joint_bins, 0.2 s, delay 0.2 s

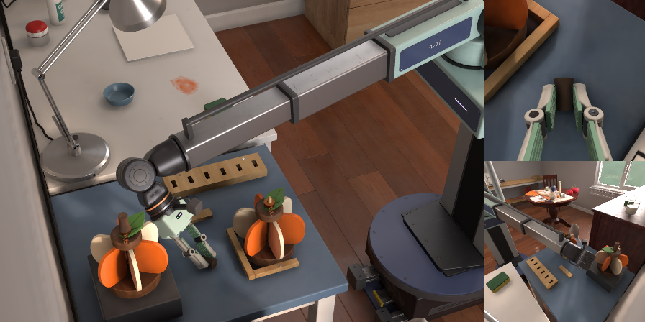R joints -12 84 236 238 37 -105 63, 860 300 20, -44 50 -74, 75 66 0, 19. Torso joints 615. Base. Camera 1128 1289 1217, -25 -70 -67, -94 34 -1

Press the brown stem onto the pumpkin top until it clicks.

128 131 128 128 126 126 128 0 128 128 128 128
